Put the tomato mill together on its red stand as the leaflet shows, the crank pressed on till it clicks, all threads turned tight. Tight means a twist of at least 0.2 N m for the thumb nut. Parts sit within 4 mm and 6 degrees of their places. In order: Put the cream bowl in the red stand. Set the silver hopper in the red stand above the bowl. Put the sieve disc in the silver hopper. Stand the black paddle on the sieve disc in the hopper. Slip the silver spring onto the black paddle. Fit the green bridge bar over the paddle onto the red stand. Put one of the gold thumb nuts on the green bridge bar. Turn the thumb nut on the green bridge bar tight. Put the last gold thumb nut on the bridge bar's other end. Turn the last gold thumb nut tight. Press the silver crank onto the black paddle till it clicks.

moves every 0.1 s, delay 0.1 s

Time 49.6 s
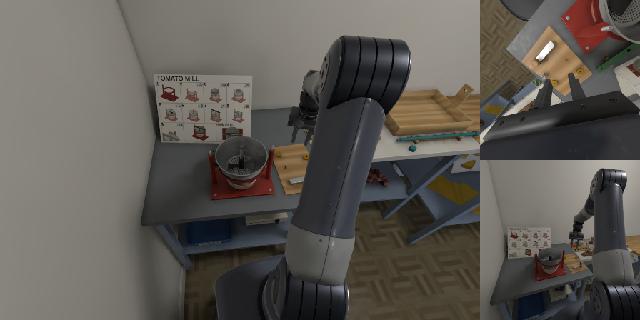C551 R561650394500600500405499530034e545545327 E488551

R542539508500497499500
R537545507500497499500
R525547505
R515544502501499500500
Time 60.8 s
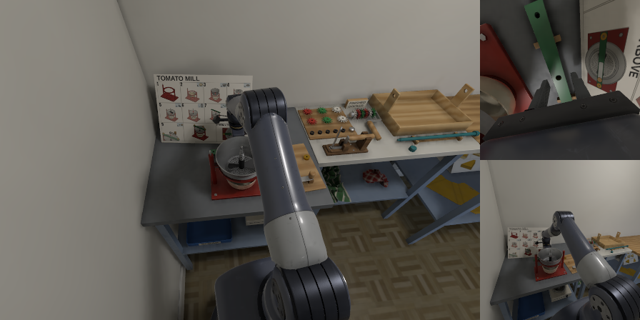C551 R500687423501600501490499600044e514581354 E488551

R502514497
R501510499
hold
R500501500500500501500
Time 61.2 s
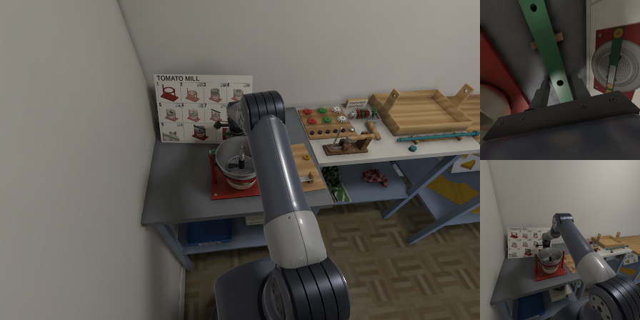C551 R500692422501600501490499600044e514584355 E488551

R500499499500500501460
R501499499500500500460
R501499499500500500461
hold
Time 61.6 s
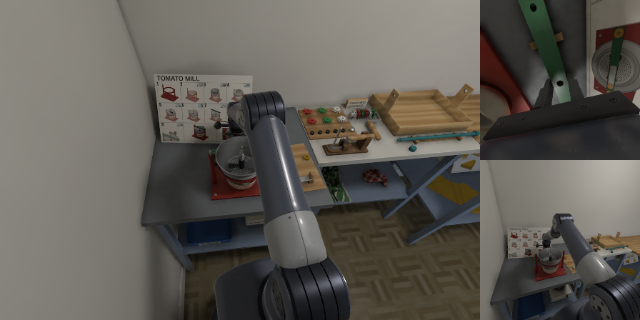C551 R500692423500600501490499600028e514584355 E488551

hold
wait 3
R500490501
R500480502
R500465503
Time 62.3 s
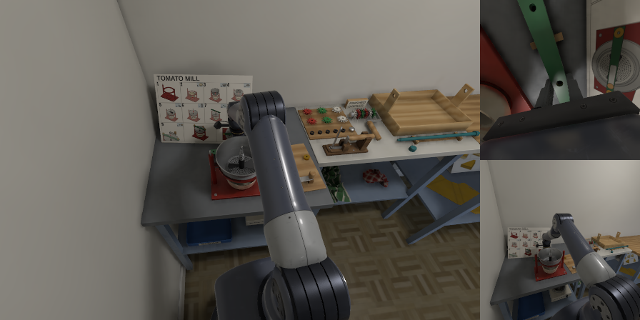C551 R500689423500600501490499600028e514582354 E488551

R500455501
R500447499
R501445496
R501445491
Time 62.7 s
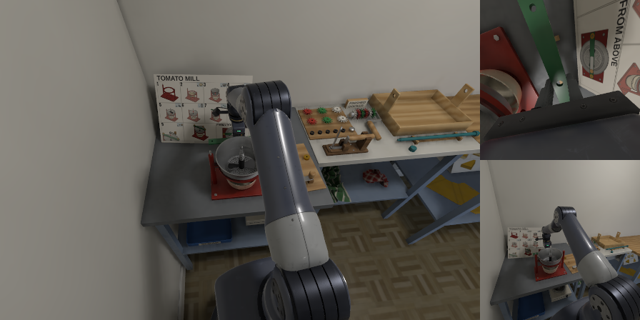C551 R500670423500600501491499600028e515570349 E488551

R502448484
R503451475
R504457468
R505465460
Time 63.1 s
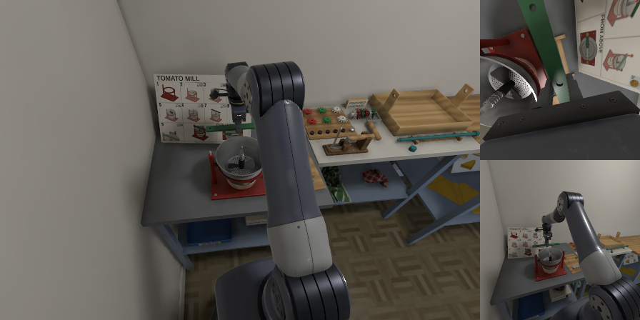C551 R501648415500600501491499600028e517554337 E488551

R505472454
R506475450
R506480452
R505489457
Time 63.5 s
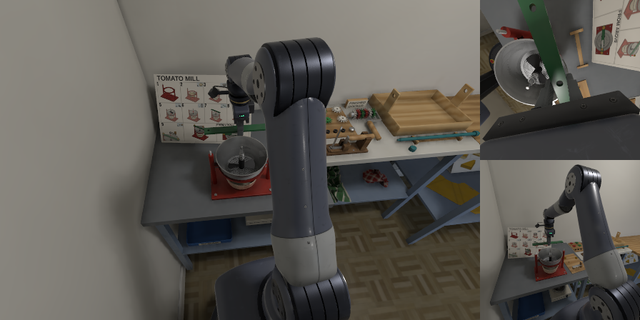C551 R503636395500600502491498600028e520539319 E488551

R504498465
R503507479
R501512491
R500509498
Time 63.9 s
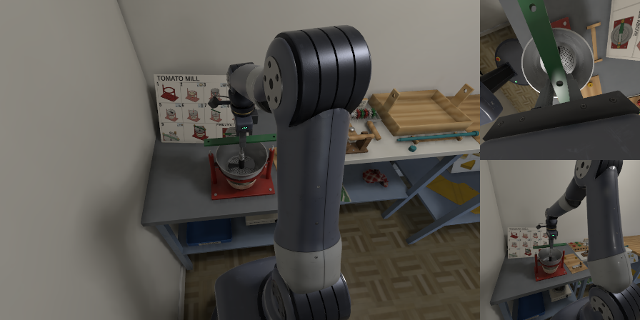C551 R504637383500600501490499600028e521535313 E488551

R501503499
hold
hold
hold
R501501500
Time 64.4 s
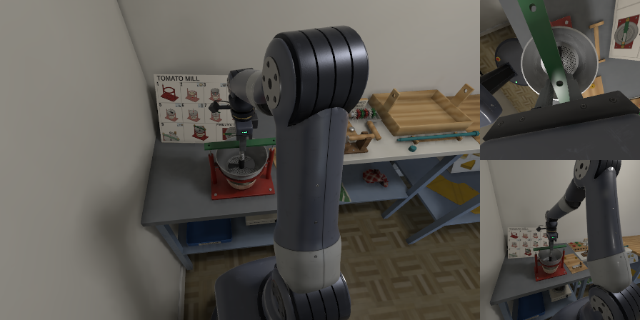C551 R504639382500600501491499600028e521536313 E488551

R501504500
R501505500
R501505499
R501505499
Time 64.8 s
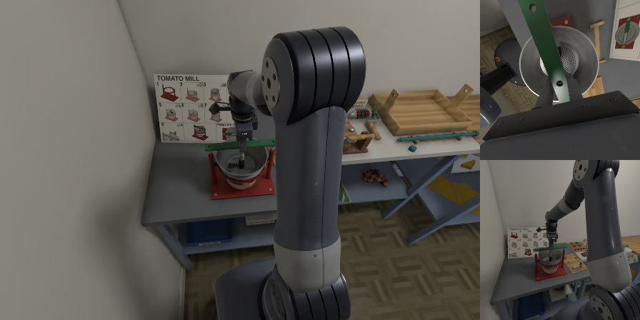C551 R504641383500600501490499600028e521536314 E488551

R501505499
R501504500
R501504500
R500505499
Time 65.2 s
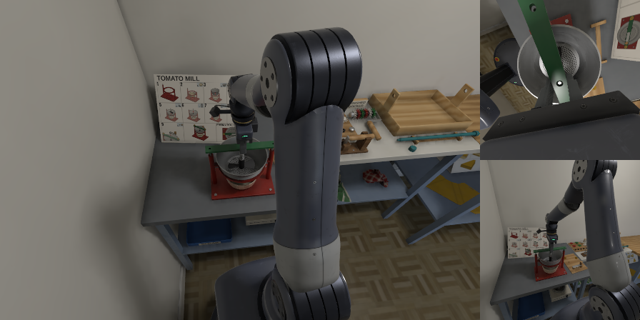C551 R504643383500600501490499600028e521537315 E488551

R500505499
R501504499
R501505499
R501505499
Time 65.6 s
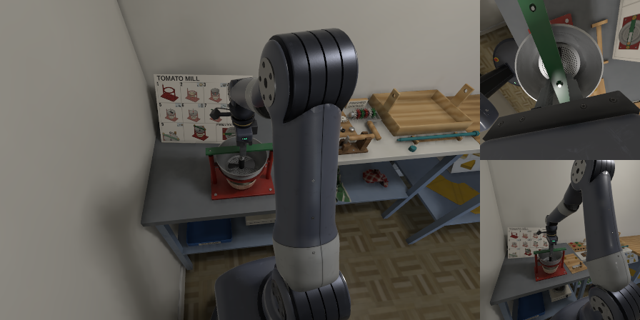C551 R504646383500600501490499600028e520538317 E488551

R500505499
R501504499
R501504500500500500516
R501502500
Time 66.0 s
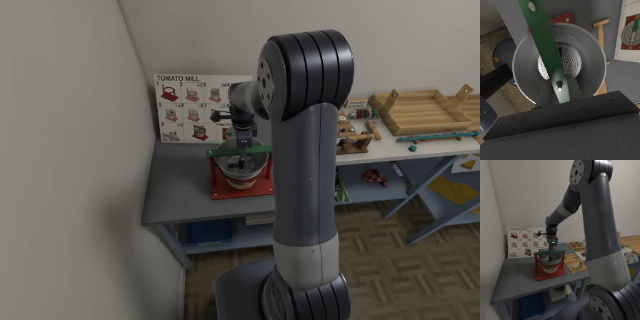C551 R504648383500600501490499600029e520538318 E488551

hold
hold
hold
hold
R500492499
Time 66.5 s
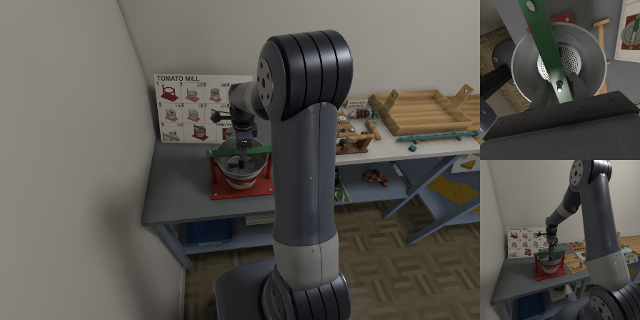C551 R504649383500600501490499600044e520538318 E488551

R501483500
R503474501500498500500
R507471504500495500500
R517479513500486500500
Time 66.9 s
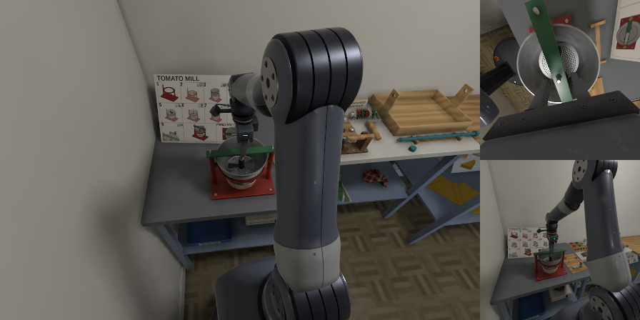C551 R505639384500600501487499599044e522536314 E488551

R528493522500477500500
R536507528500466500500
R539516530500458499500
R537520529500454499500
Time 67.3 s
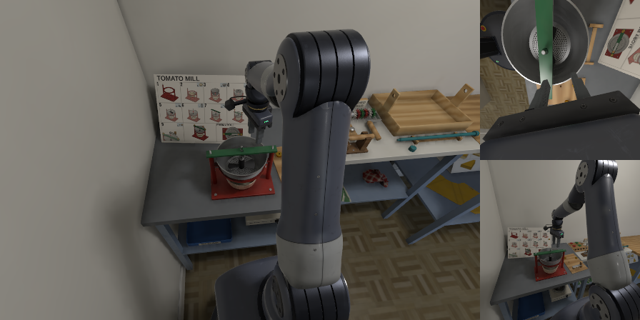C551 R519640395500600501443499582044e526540322 E488551

R534521527500453500500
R531523524500453500500
R530526523501452499500
R529530521501452499500
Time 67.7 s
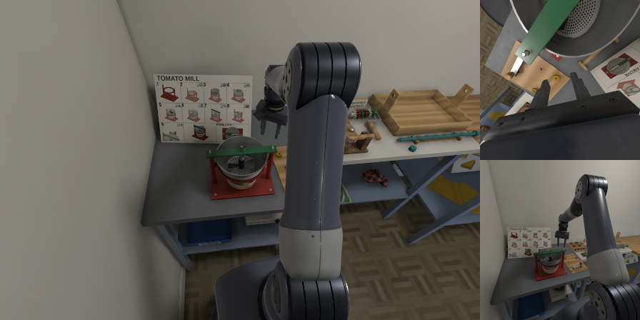C551 R533651406500600500403500525044e532549334 E488551

R527534519501453499500
R523542517500455500500
R519546514500459500500
R513546510501469500500
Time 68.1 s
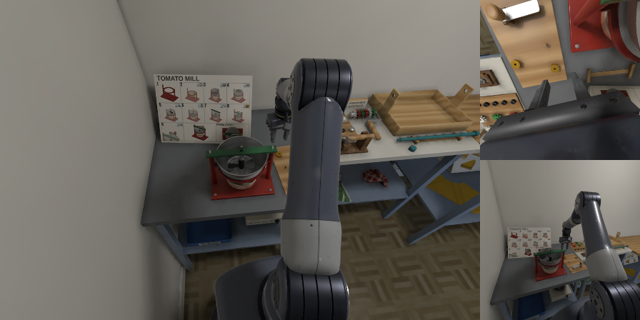C551 R543669414500600500409500459044e538562345 E488551

R507540505501481499500
R503530501501490499500
R501518500
R500508499
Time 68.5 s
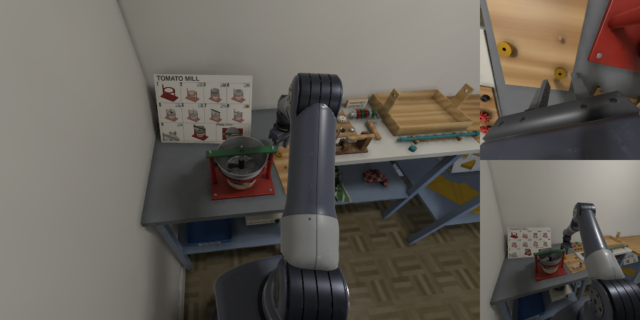C551 R545682415501600501418501443044e539571350 E488551

R500502499
hold
hold
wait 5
R500507498500502501500
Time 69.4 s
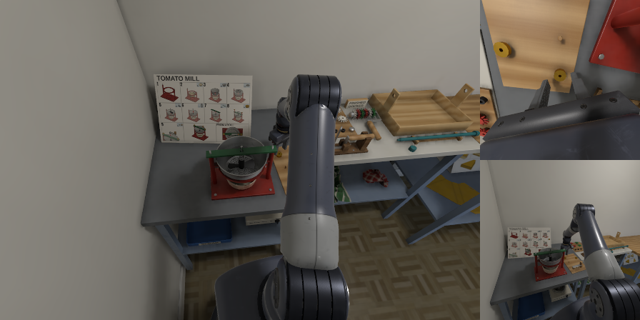C551 R545683415501600501418501443044e539571351 E488551

R500514498500504501500
R501516498500504500500
R500513499500503500500
R500507499
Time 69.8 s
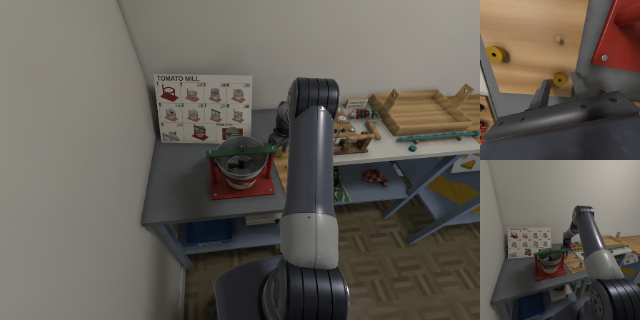C551 R545689415500600501415501447044e539575353 E488551

hold
hold
R500499499500500500460
R500499499500500500460
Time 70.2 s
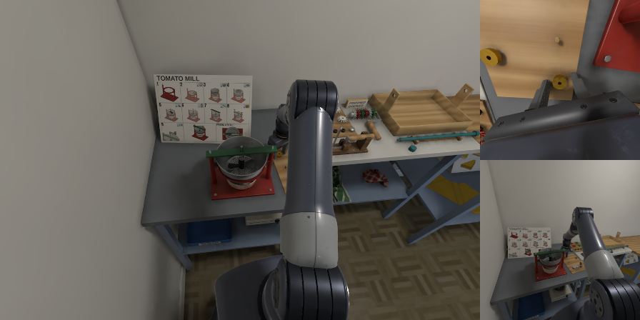C551 R545690415500600501415500448044e539575353 E488551

R500499499500500500461
hold
hold
hold
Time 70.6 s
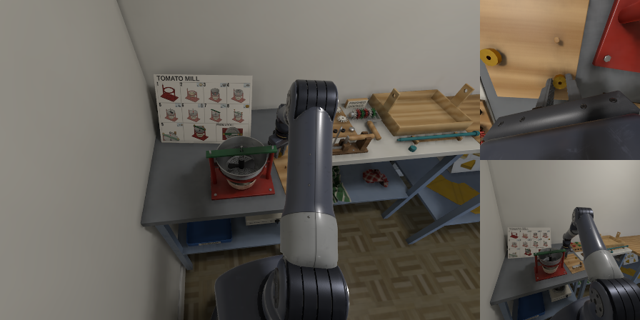C551 R545690415500600500415500448025e539575353 E488551

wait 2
R500492499
R500482499500499500500
R499470497500492500500
R498461496500483500500
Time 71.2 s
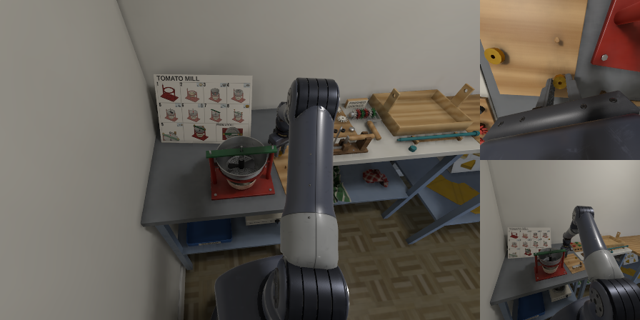C551 R545685415500600500416500446025e539570350 E488551

R497455492500472500500
R495454489499463500500
R493455486499457500500
R492458484500455500500
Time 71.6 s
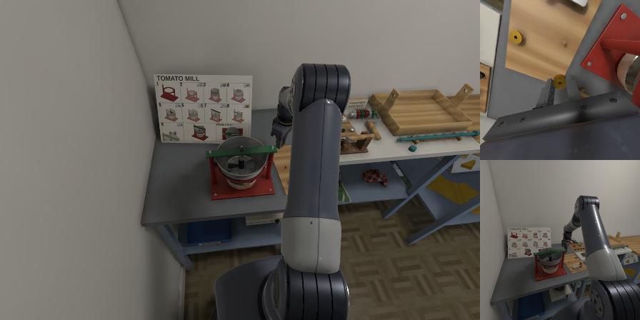C551 R543666411500600500449500414025e537557341 E488551

R492462481500455500500
R491464479500455500500
R489465476500454500500
R488466474500454500500
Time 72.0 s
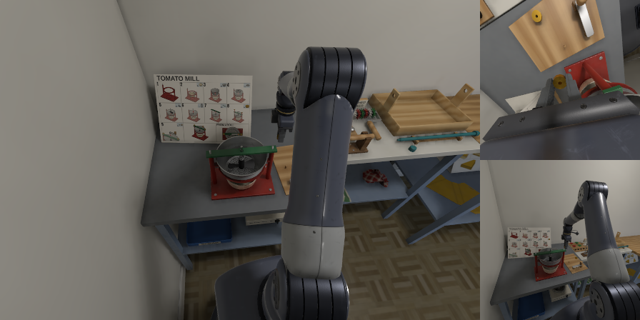C551 R539650403500600500515500401025e535546330 E488551

R487466472500455500500
R486465470499457500500
R487469471499465500500
R489477476500475500500
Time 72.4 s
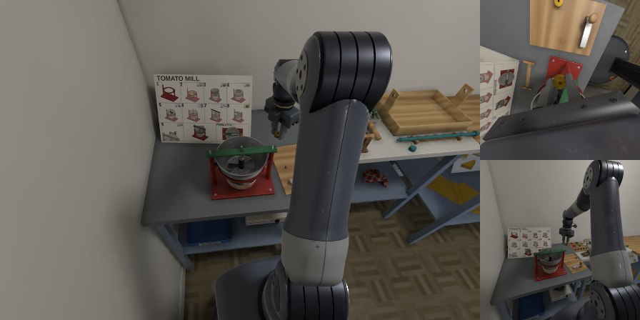C551 R533635391501600500572500430025e532536315 E488551

R493489484500486500500
R496499491500494500500
hold
R500501499
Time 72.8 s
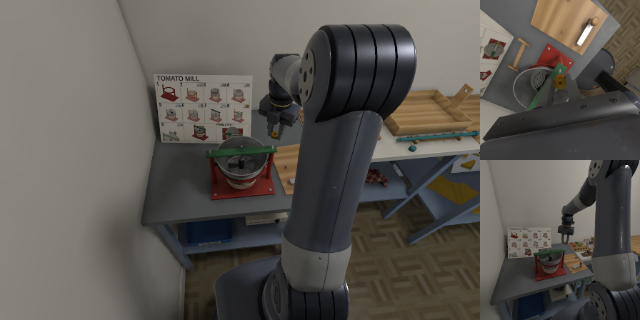C551 R530631385501600500584500445025e531534311 E488551

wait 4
R501500499
hold
R501500500
hold
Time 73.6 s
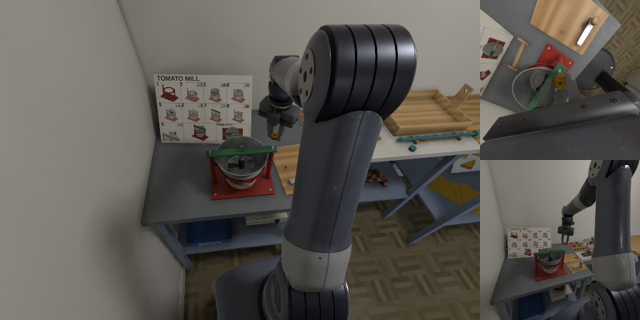C551 R531632385501600500583500445025e531534311 E488551

hold
hold
R500505499
R500512499
R500516499
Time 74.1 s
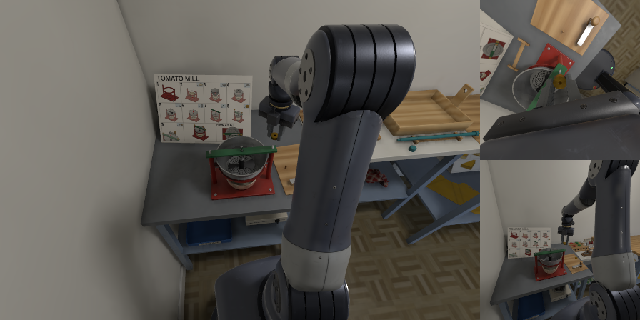C551 R530634385501600500583500445025e531534312 E488551

R500516499
R500513499
R500508499
R500505499
